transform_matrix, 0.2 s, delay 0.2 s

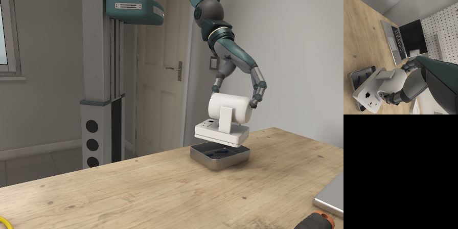R 473 -532 156, -16 -38 -91, 92 -38 0, 79, tips 16 2 125, 21 96 125, 4 96 125. Camera 426 -1096 255, -16 95 -26, 98 18 6
matrix: 0.349 0.923 -0.160 0.473 0.840 -0.384 -0.383 -0.532 -0.415 -0.001 -0.910 0.156; gripper: 0.079; thumb: 0.016 0.002 0.125; index: 0.021 0.096 0.125; middle: 0.004 0.096 0.125

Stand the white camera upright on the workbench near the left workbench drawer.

matrix: 0.202 0.975 -0.094 0.572 0.887 -0.223 -0.405 -0.463 -0.416 -0.001 -0.909 0.157; gripper: 0.064; thumb: 0.017 0.047 0.117; index: 0.020 0.064 0.124; middle: 0.004 0.080 0.124
